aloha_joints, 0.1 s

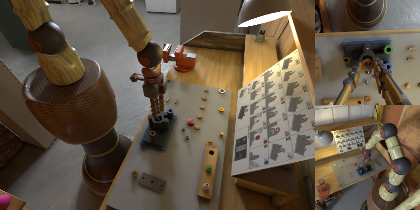R joints 42 5 42 104 0 28 -3, 365 -302 945, 0 0 -100, 64 77 0, 33. Torso joints 294. Base. Camera 244 -775 1522, 17 65 -74, 94 -34 -8
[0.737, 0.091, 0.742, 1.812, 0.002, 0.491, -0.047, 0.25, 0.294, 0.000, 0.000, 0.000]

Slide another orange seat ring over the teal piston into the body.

[0.737, 0.115, 0.757, 1.801, 0.002, 0.463, -0.047, 0.21, 0.294, 0.000, 0.000, 0.000]
